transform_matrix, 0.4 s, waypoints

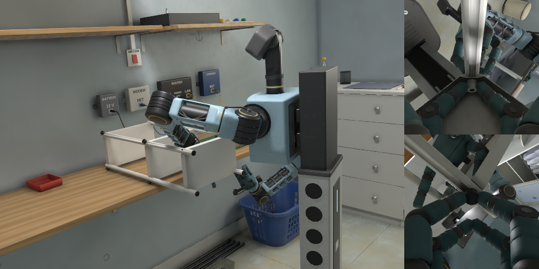R 242 -71 812, 11 66 75, -58 65 -49, 10, tips 19 -13 130, 19 14 131, -19 5 127, -19 -4 127. L 285 -38 834, -54 -55 -63, -17 -66 73, 112, tips 19 92 115, 19 -92 115, -19 -12 132, -19 13 133. Base. Camera -421 1307 1346, 50 -83 -23, -86 -50 -8
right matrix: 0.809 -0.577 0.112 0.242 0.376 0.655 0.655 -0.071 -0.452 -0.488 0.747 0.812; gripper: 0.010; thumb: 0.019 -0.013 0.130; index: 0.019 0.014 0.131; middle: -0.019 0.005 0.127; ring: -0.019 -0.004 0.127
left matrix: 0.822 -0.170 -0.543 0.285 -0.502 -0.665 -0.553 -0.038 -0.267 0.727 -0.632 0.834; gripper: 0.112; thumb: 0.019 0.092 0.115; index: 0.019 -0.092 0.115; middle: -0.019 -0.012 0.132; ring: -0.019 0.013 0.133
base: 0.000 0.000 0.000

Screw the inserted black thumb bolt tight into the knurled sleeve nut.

right matrix: 0.721 -0.682 0.119 0.244 0.464 0.603 0.649 -0.074 -0.514 -0.413 0.752 0.812; gripper: 0.000; thumb: 0.019 0.016 0.113; index: 0.019 -0.028 0.098; middle: -0.019 -0.027 0.102; ring: -0.019 0.027 0.101
left matrix: 0.822 -0.171 -0.544 0.285 -0.504 -0.665 -0.552 -0.038 -0.267 0.727 -0.632 0.834; index: 0.019 -0.091 0.116; middle: -0.019 -0.006 0.130; ring: -0.019 0.006 0.130
